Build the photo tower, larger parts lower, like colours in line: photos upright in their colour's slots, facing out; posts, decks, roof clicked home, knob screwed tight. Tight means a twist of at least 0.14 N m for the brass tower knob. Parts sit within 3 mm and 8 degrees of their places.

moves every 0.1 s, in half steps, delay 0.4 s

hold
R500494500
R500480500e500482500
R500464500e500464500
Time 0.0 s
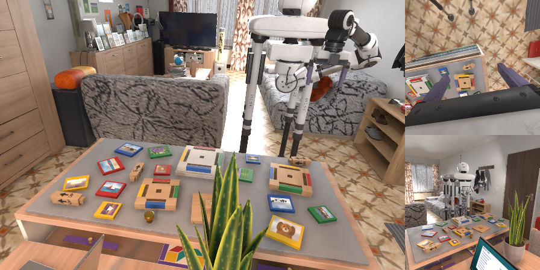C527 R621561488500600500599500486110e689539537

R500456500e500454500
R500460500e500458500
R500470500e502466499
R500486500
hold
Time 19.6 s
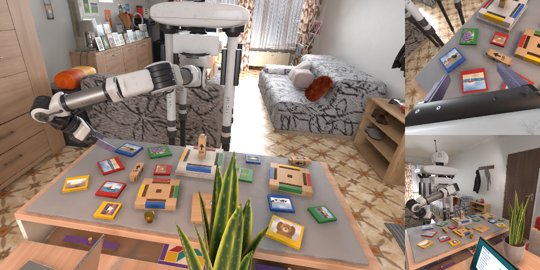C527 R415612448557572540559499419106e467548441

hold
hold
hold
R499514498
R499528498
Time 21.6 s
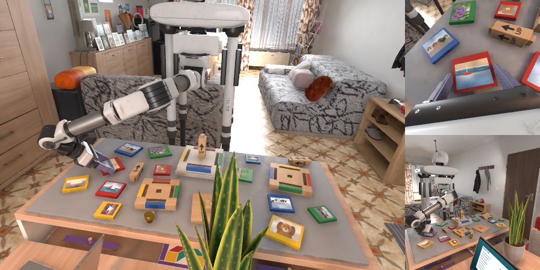C527 R414635448557572540557501418090e463562441

R495454503464496513500
R491458513449492518500
R487466524442488522500e531404514
R488472535439484525500e531418514
R487472542441482529500e532454507
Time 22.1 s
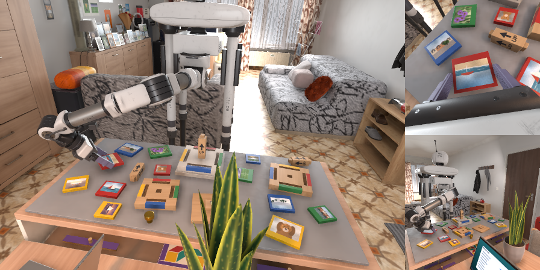C527 R413628448554577533558495418090e465557441

R485474547443482530500e527494496
R485474547446480531500e511498499
R486474549447478532500e496502500
R487472551450478535500e482486509
R491470549454480538500e474488510
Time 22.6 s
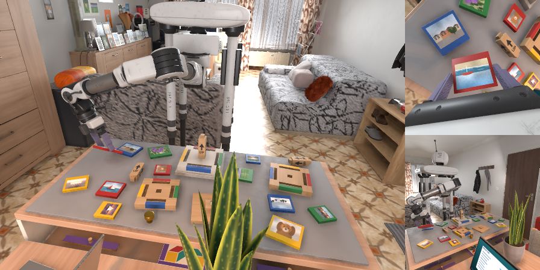C527 R411620457533594493571470436090e474537443

R494468543455480540500e468494511
R499472534459480540500e467490514
R502476523465482537500e468480518
R503482512475488530500
R504490503482492522500
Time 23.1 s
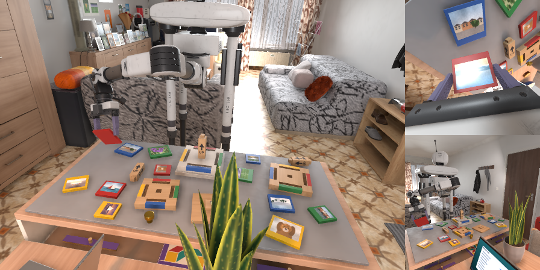C527 R408613469509589454590473465090e473535444

R504496498490496512500
hold
hold
R500500500
hold
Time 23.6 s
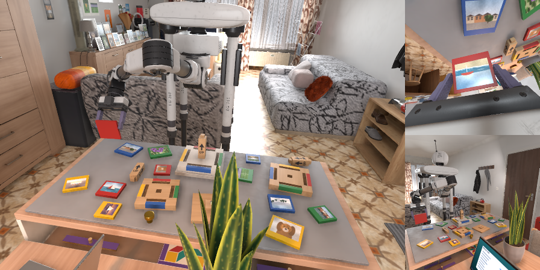C527 R409609473492574434598493481090e466532447

B500502500
B499506500
B498511500
B497516500
B497520500
B496523500
B496527501
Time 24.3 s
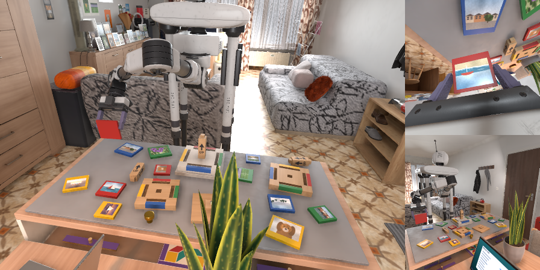C527 R410609473493574433598493481090e467532447

B495531501
B495534501
B494537500
B494539500
B493541500
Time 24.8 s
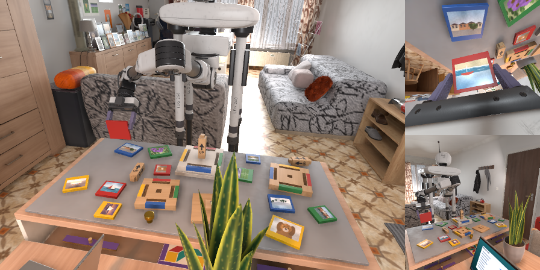C527 R421609473493574433598493481090e478532447

B493543501
B493545501
B493545500
B493546500
B493546501
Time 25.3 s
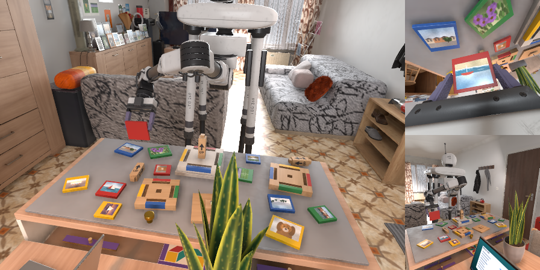C527 R441609473493574433598493481090e498532447

B493545501
B493544500
B493543500
B493541501
B494538501
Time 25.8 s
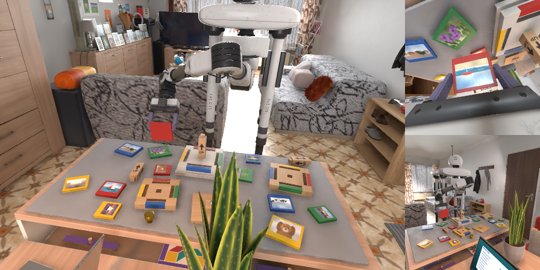C527 R465609472493574433598493481090e522532447

B494536500
B495533500
B495530500
B496526501
B496523500
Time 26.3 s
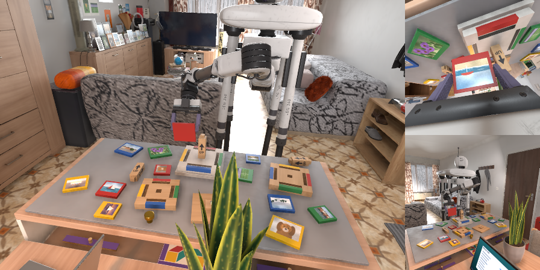C527 R488608472493574433598493482090e545532446

B497518500
B498514500
B499510500
hold
hold
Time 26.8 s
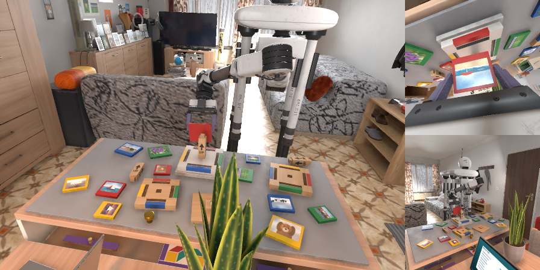C527 R503609472493574433598493482090e560532446

hold
hold
hold
hold
hold
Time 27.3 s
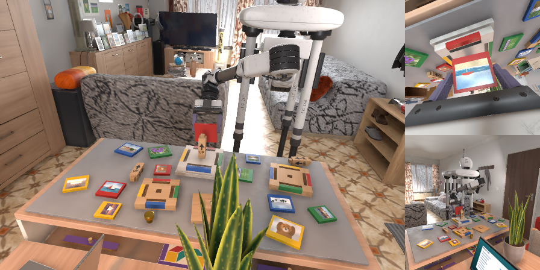C527 R507608472493574433598493482090e565532446

R497504499496498506500
R496510497493496512500
R497520499493496512500
R498526501495498509500
R500528500
